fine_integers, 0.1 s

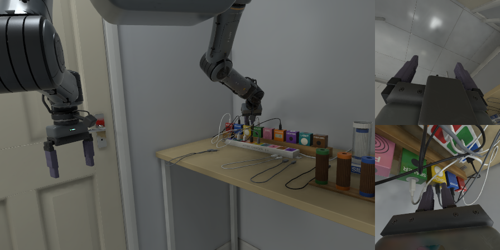R 554 -620 115, 59 -25 -77, 40 92 0, 22. L 160 241 143, 0 0 -100, 50 -87 0, 94. Base. Camera -629 213 375, 91 -37 -18, -39 -92 -6
55363,-61990,11478,5022,24000,-1763,2199,16028,24110,14278,30328,8133,-67,9400,0,0,0

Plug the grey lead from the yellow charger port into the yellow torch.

55365,-62037,11467,5047,24017,-1782,2668,16026,24108,14269,30327,8135,-68,9400,19,4,4
